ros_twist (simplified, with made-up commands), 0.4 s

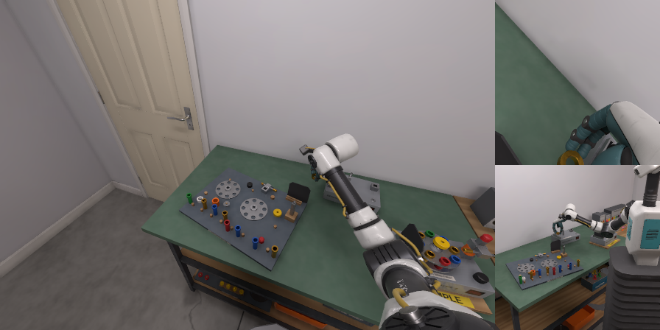R 508 -510 1014, 0 0 -100, 88 -48 0, 25, tips 15 25 124, 24 64 126, 6 65 125, -10 42 56, -22 41 51. Base. Head -22 38. Camera 75 -39 1524, 72 -29 -62, -38 -93 0

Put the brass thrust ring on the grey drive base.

twist: {linear: {x: -0.034, y: -0.220, z: -0.001}, angular: {x: 0.00, y: 0.00, z: 0.00}}
gripper: {position: 0.010}
thumb: {thumb_x: 0.000, thumb_y: 0.000, thumb_z: 0.000}
index: {index_x: 0.000, index_y: 0.000, index_z: 0.000}
middle: {middle_x: 0.000, middle_y: 0.000, middle_z: 0.000}
ring: {ring_x: 0.000, ring_y: 0.000, ring_z: 0.000}
little: {little_x: 0.000, little_y: 0.000, little_z: 0.000}
cmd_vel: {linear: {x: 0.000, y: 0.000}, angular: {z: 0.000}}
head: {pan: 0.00, tilt: 0.00}
